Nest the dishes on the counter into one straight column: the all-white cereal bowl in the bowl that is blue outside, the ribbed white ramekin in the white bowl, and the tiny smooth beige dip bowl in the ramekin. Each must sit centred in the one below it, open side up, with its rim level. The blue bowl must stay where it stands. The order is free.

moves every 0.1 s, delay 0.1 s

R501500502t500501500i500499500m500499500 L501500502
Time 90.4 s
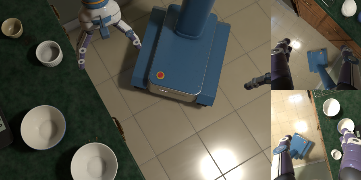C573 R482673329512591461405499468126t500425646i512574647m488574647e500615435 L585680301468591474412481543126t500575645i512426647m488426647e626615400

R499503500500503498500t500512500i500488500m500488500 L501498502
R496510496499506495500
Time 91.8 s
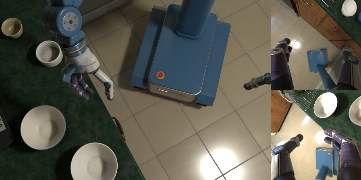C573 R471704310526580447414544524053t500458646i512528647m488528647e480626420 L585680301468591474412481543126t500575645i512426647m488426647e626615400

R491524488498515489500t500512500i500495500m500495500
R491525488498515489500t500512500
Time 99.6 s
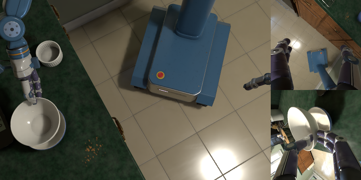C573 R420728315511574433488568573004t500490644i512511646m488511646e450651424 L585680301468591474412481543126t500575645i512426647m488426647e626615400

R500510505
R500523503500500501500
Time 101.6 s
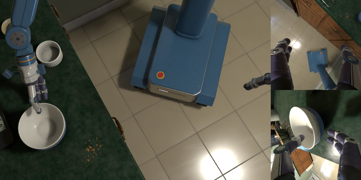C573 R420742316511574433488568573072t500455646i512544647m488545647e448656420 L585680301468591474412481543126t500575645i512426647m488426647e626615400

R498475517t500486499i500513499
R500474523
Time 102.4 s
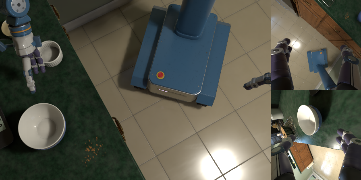C573 R420725331511573433488568572110t500436646i512563646m488563646e442655446 L585680301468591474412481543126t500575645i512426647m488426647e626615399

R501498514
hold
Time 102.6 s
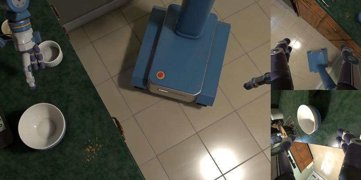C573 R420723333511574433488568573110t500436646i512563646m488563646e441656450 L585680301468591474412481543126t500575645i512426647m488426647e626615399

hold
hold
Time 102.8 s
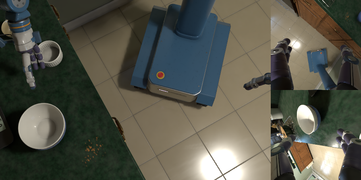C573 R420724333511574434488567573110t500436646i512563646m488563646e441657450 L585680301468591474412481543126t500575645i512426647m488426647e626615400

hold
R501499512
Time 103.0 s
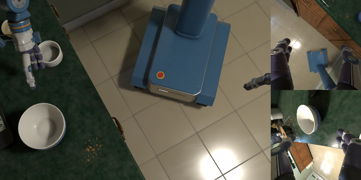C573 R420724333511574434488567573110t500436646i512563646m488563646e441656450 L585680301468591474412481543126t500575645i512426647m488426647e626615400

hold
hold
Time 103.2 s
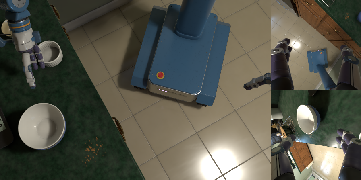C573 R420724334511574434488567573110t500436646i512563646m488563646e441657451 L585680301468591474412481543126t500575645i512426647m488426647e626615400

hold
hold
R504497506499499502500
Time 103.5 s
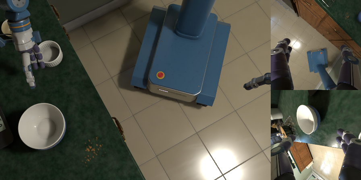C573 R420724334511574434488567573110t500436646i512563646m488563646e441657451 L585680301468591474412481543126t500575645i512426647m488426647e626615400

R508494500495498504500
R513491493492498505500
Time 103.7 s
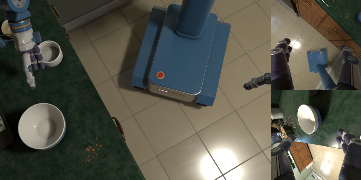C573 R421723332511573432486569571110t500436646i512563646m488563646e441656450 L585680301468591474412481543126t500575645i512426647m488426647e626615400

R515489489489498507500
R515488488488500509500
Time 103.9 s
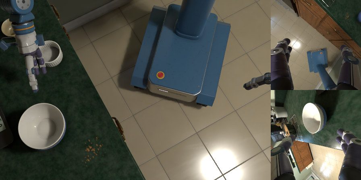C573 R424721328510568427483573566110t500436646i512563646m488563646e442655449 L585680301468591474412481543126t500575645i512426647m488426647e626615400

R514488490487503510500
R510491495487506511500
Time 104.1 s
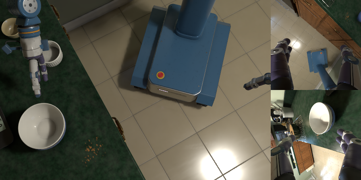C573 R426718322505561421480578559110t500436646i512563646m488563646e443653447 L585680301468591474412481543126t500575645i512426647m488426647e626615400

R502493499489512520500
R496503510500515524500
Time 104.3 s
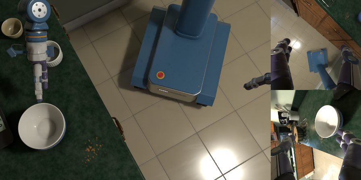C573 R427718317495553415475582552110t500436646i512563646m488563646e445651444 L585680301468591474412481543126t500575645i512426647m488426647e626615400

R493519530513519518500
R491525541518520516500
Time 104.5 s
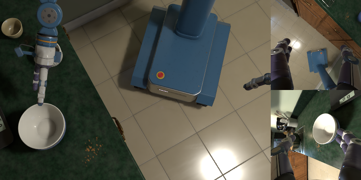C573 R426721318475554420468574559110t500436646i512563646m488563646e448647440 L585680301468591474412481543126t500575645i512426647m488426647e626615400

R491528548523518518500
R493529555528515518500
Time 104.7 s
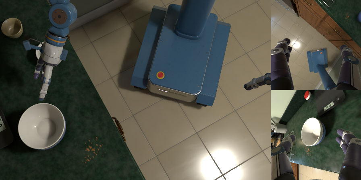C573 R424728327458561433469560574110t500436646i512563646m488563646e450644438 L585680301468591474412481543126t500575645i512426647m488426647e626615400

R497527562531514516500
R500522563531512513500
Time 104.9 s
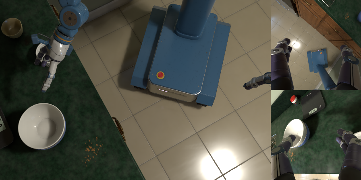C573 R423734340444567452471539587110t500436646i512563646m488563646e453642435 L585680301468591474412481543126t500575645i512426647m488426647e626615400

R502516560530509509500
R503510552526507506500
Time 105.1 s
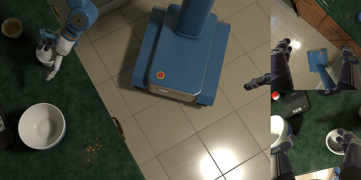C573 R423739352435570471475516595110t500436646i512563646m488563646e455640432 L585680301468591474412481543126t500575645i512426647m488426647e626615400

R503505541520506505500
R501502525512504503500
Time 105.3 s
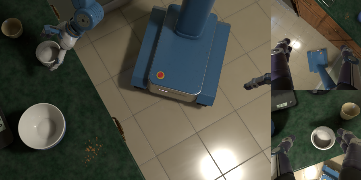C573 R424741363431571486479498598110t500436646i512563646m488563646e457639430 L585680301468591474412481543126t500575645i512426647m488426647e626615400

R500500512
hold
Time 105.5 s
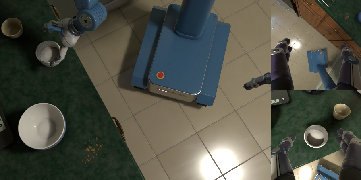C573 R425741366430571492481491598110t500436646i512563646m488563646e459638428 L585680301468591474412481543126t500575645i512426647m488426647e626615400

hold
hold
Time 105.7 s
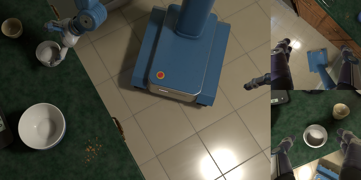C573 R425742366430571493481491598110t500436646i512563646m488563646e459638428 L585680301468591474412481543126t500575645i512426647m488426647e626615400

hold
hold
R498499503
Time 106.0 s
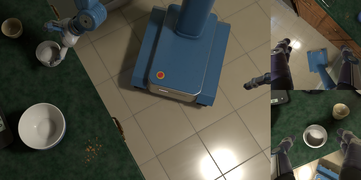C573 R425741366430571493481491598110t500436646i512563646m488563646e459638427 L585680301468591474412481543126t500575645i512426647m488426647e626615400

hold
hold
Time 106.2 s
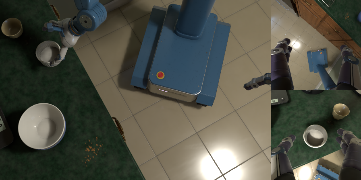C573 R425741366430571493481491598110t500436646i512563646m488563646e459638427 L585680301468591474412481543126t500575645i512426647m488426647e626615400

R498499505
hold
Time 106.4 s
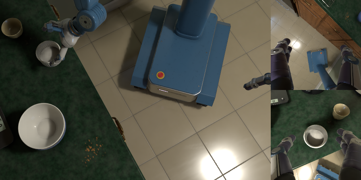C573 R424742366430571493481491598110t500436646i512563646m488563646e459638427 L585680301468591474412481543126t500575645i512426647m488426647e626615400

R498500505
R496508504
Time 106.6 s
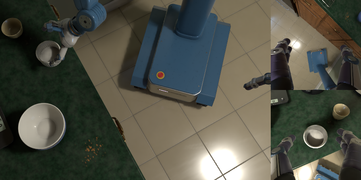C573 R424742366430571493481491598110t500436646i512563646m488563646e459638427 L585680301468591474412481543126t500575645i512426647m488426647e626615400

R492516504
R490520504
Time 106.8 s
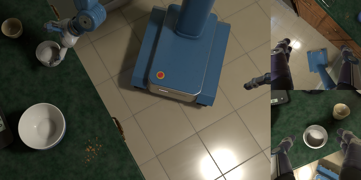C573 R424743366430571493481491598110t500436646i512563646m488563646e458639427 L585680301468591474412481543126t500575645i512426647m488426647e626615400

R489519504
R490515504
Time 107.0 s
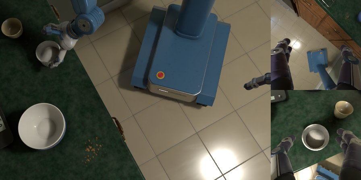C573 R422748366430571493481491598110t500436646i512563646m488563646e456642425 L585680301468591474412481543126t500575645i512426647m488426647e626615400

R492510504
R496505505
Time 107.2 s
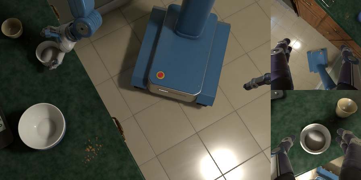C573 R420751366430571493481491598110t500436646i512563646m488563646e454645423 L585680301468591474412481543126t500575645i512426647m488426647e626615400

hold
hold
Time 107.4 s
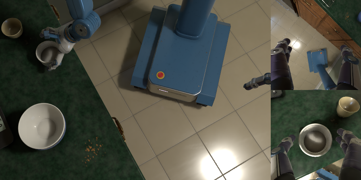C573 R419753366430571493481491598110t500436646i512563646m488563646e454646423 L585680301468591474412481543126t500575645i512426647m488426647e626615400

hold
Rt500513500i500487500m500487500
hold
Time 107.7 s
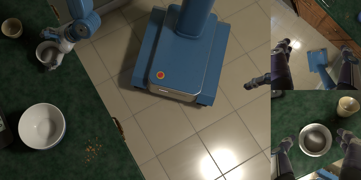C573 R419753366430571493481491598110t500436646i512563646m488563646e454646423 L585680301468591474412481543126t500575645i512426647m488426647e626615400

Ri500488500m500487500
Rt500505500i500488500m500487500
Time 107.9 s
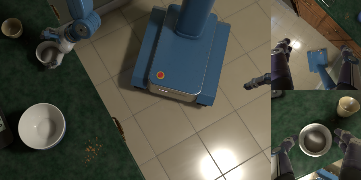C573 R419753366430571493481491598092t500445646i512554646m488554646e454646423 L585680301468591474412481543126t500575645i512426647m488426647e626615400

Rt500493500i500499500m500499500
Rt500500501i500497500m500496500
